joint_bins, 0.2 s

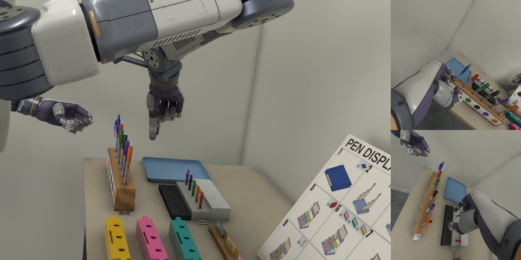R joints 115 28 -121 110 73 -40 57, 529 -16 960, -1 0 -100, 79 61 -1, 17, tips 15 24 125, 15 68 126, 6 43 74, -10 40 66, -21 39 60. L joints 23 73 -47 101 164 -18 -23, 537 262 899, 12 -93 -34, -99 -13 0, 7, tips 18 -31 106, 18 -63 108, 6 -44 74, -10 -41 66, -22 -39 60. Torso joints 660. Camera -258 -826 1245, 73 64 -23, 68 -73 13

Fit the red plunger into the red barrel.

128 135 125 125 137 135 101 18 128 130 128 128 127 128 128 128 128 128 128 128 128 128 128 128 128 128 128 128 128 128 19 128 128 128 128 128 128 128 128 128 128 128 128 128 128 128 128
